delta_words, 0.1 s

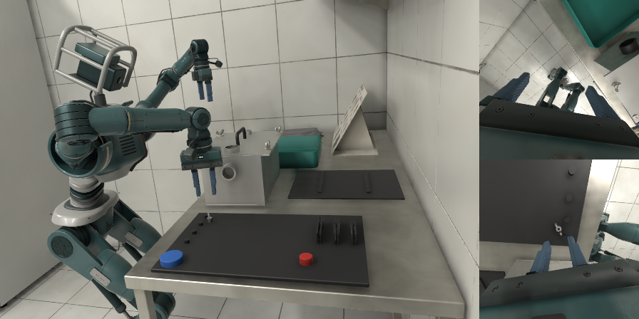R -133 361 978, 0 100 0, -100 0 -3, 33. L -162 162 1579, 0 100 0, 37 0 -93, 110. Base. Camera 464, -3 27 96, 99 10 0

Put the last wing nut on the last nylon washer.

R down 21 tipaway 0 L right 0 B500500500
